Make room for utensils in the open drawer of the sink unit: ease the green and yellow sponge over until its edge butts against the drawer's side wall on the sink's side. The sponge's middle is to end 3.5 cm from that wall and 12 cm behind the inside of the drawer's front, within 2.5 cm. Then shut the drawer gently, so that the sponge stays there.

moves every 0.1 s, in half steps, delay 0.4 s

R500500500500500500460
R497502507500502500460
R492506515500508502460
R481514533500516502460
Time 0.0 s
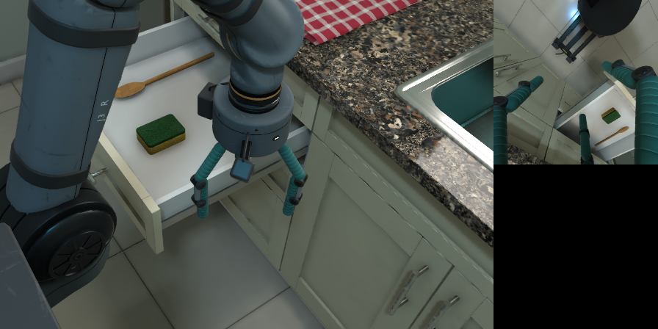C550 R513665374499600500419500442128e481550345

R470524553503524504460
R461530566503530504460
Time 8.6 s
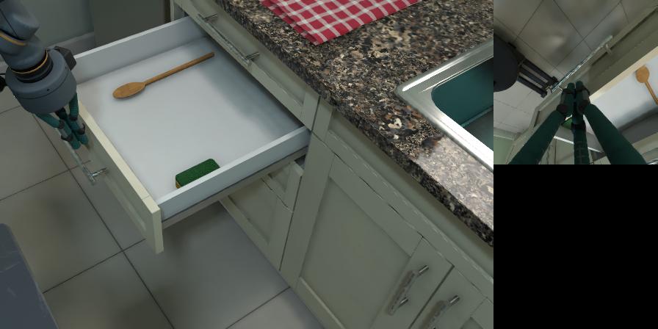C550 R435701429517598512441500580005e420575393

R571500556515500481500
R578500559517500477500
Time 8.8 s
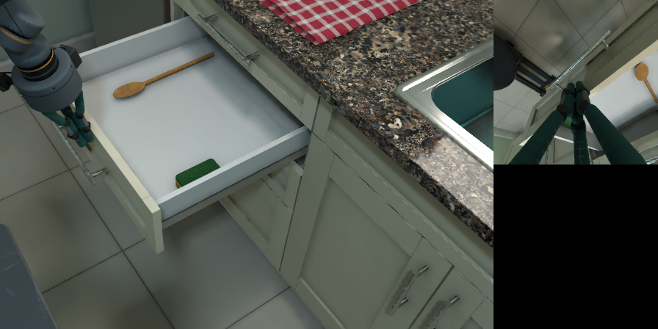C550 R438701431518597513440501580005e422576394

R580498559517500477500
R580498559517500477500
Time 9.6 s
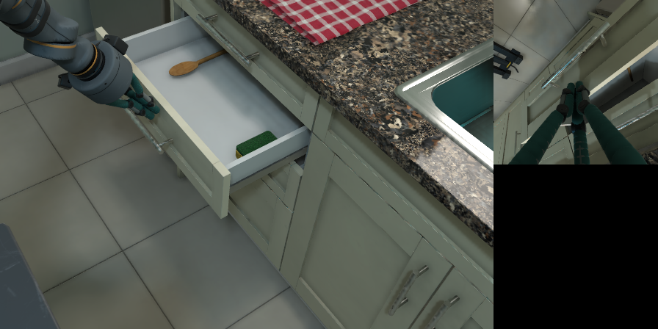C550 R469702455546582534440500580005e424594393

R577498557517498479500
R568498550515500481500
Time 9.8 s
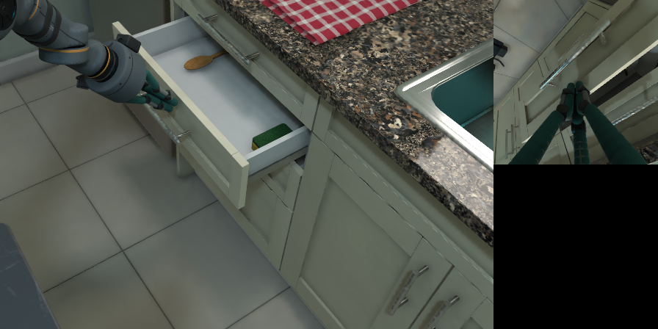C550 R478702461553576539441500580004e426601394

R557498544512500484500
R542498534509498491500
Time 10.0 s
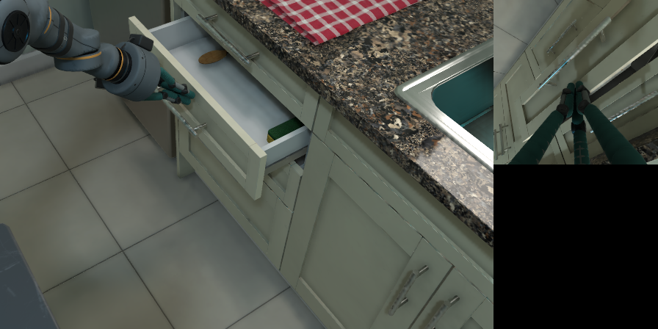C550 R486702467559568543441501581004e428609395

R532498525505498495500
R523498519
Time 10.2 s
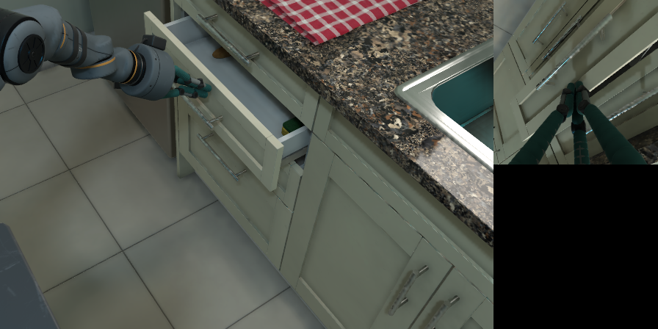C550 R493703472563562546441500580004e431618395

R519500515
R519500515
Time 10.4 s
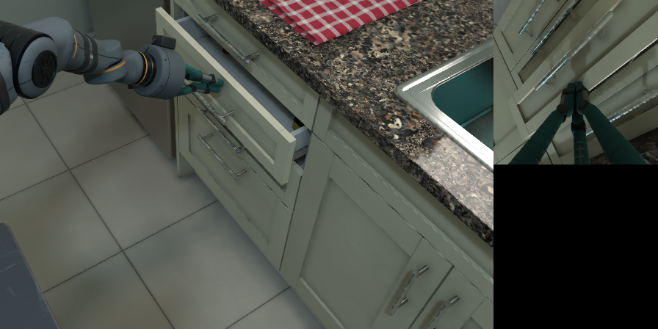C550 R500703478568555549441501581004e433625397

R519500515
R517500516
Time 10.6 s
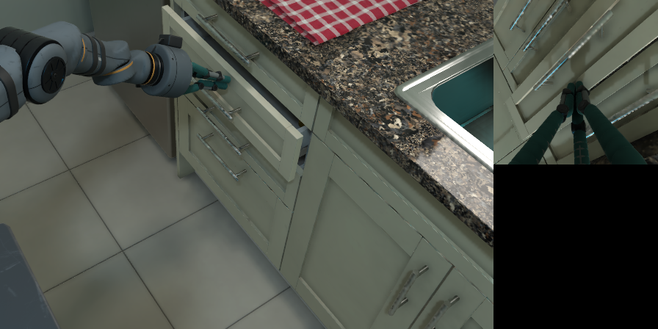C550 R503702479568554550441500580004e435628398

R512502512
R505502505
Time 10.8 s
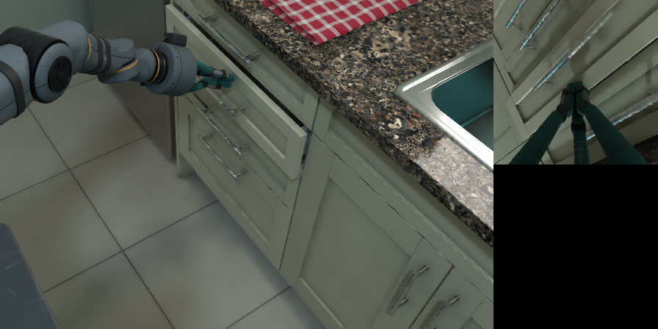C550 R505702481568553550441500580004e437629399

hold
hold
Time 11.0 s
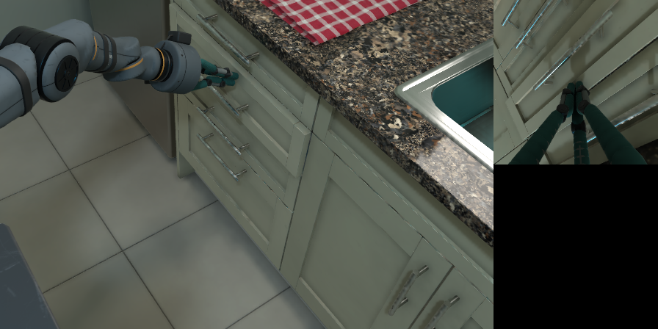C550 R507702483568553550441500580004e439629400

R500502498
hold
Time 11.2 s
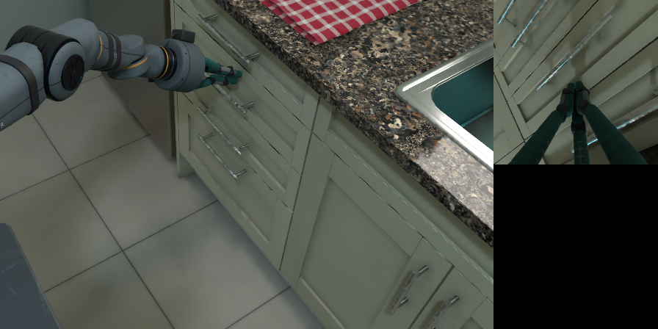C550 R509702484568553550441500580005e441630401

R498500498
R489496494
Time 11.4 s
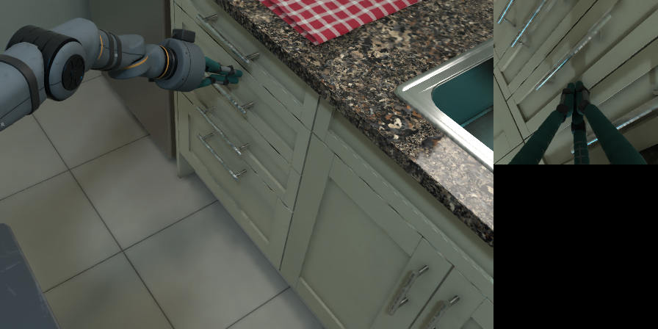C550 R509702484568553550440500580005e441630401

R475492484500500500540e478484489
R453484467497500505540e465458483
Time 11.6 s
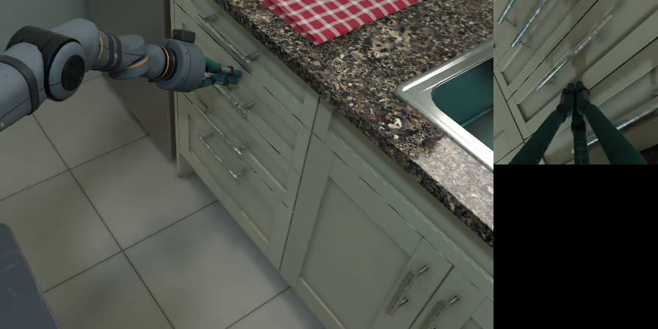C550 R509702484568554550440500580005e441630401

R436478453493500509540e456434474
R427476446490500514540
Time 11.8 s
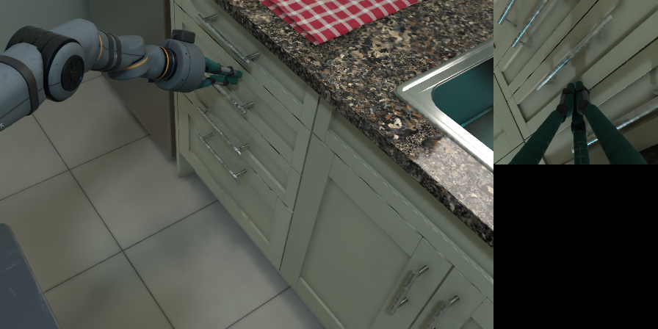C550 R509702484568554550440500580005e441630401

R431478446486502516540
R447484459488502514540
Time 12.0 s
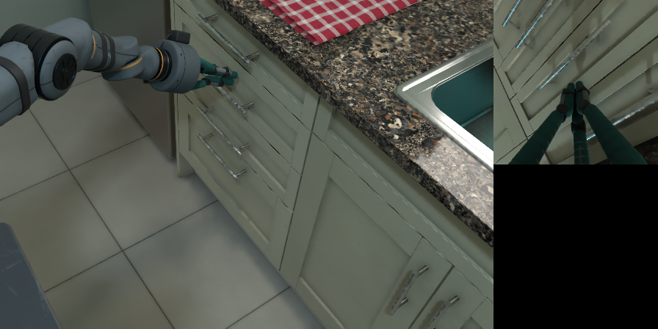C550 R505701481567554550440500580006e439628400

R468492475491502509540
R486498486495502505540
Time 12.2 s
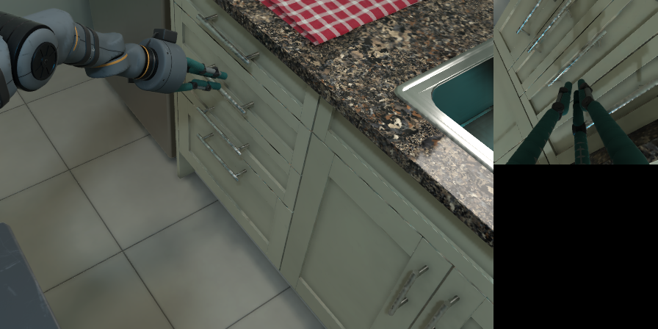C550 R497699476565558549440499580020e434622397

R495500497498502500540
R500500498500502500540
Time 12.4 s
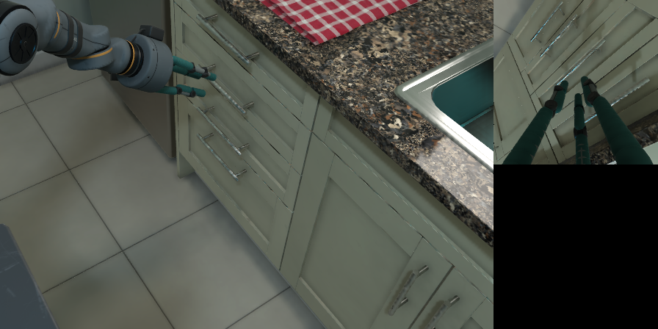C550 R490696471561564547440500580038e430613394

R500500500500500500540
R500500500500500500540
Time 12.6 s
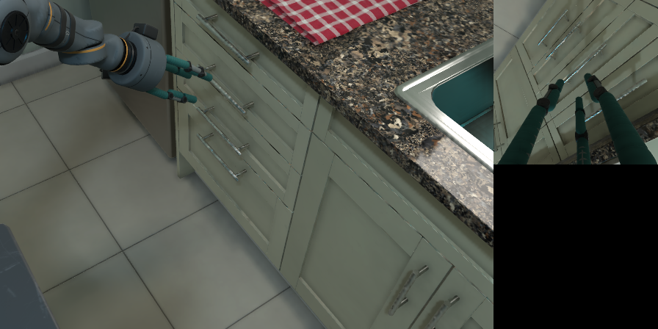C550 R487695468560566545440500580056e429608393

R500500500500500500540
R500500500500500500532
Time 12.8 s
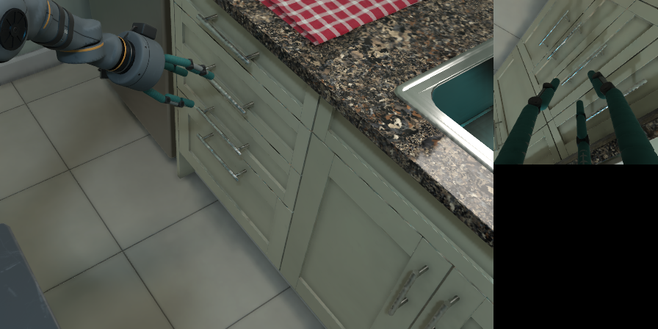C550 R487695468560566544440500580074e428607393

hold
hold
